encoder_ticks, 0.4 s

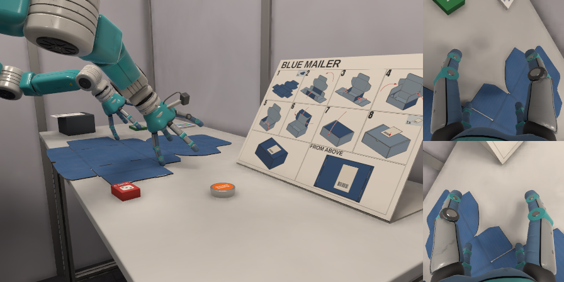R joints 72 36 -85 81 -139 56 78, 623 -151 56, 62 2 -78, -78 0 -62, 126, tips 0 -73 123, 72 0 123, 0 73 123, -72 0 123. L joints 43 36 -42 86 -153 68 47, 617 245 56, 62 1 -78, 78 1 62, 126, tips 0 73 123, 73 0 123, 0 -72 123, -73 0 123. Torso joints 521. Base. Camera 247 -930 244, 50 84 -21, 85 -52 -2
2866,2460,1078,2969,472,2680,2940,126,0,-73,123,72,0,123,0,73,123,-72,0,123,2538,2459,1572,3031,310,2826,2582,126,0,73,123,73,0,123,0,-72,123,-73,0,123,521,0,0,2048

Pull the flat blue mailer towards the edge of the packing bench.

2860,2513,1059,3067,442,2702,2993,126,0,-73,123,72,0,123,0,78,120,-72,0,123,2512,2464,1566,3107,285,2870,2622,126,0,73,123,73,0,123,0,-76,122,-73,0,123,519,0,0,2048
